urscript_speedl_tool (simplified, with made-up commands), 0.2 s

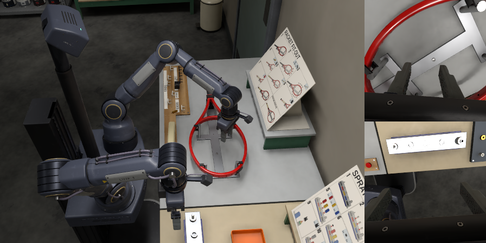R -43 886 512, -1 100 0, 5 0 -100, 110. L 162 1109 987, 0 100 0, -59 0 -80, 44. Base. Camera 1231, -2 72 70, 100 3 0

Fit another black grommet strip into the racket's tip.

right: speedl(in_tool([0.000, -0.002, -0.001, 0.00, 0.00, 0.00]), a=5)
right: rq_move(0)
left: speedl(in_tool([-0.226, -0.156, 0.000, 0.01, 0.02, -0.26]), a=5)
left: rq_move(153)
set_base([0.000, 0.000, 0.00])
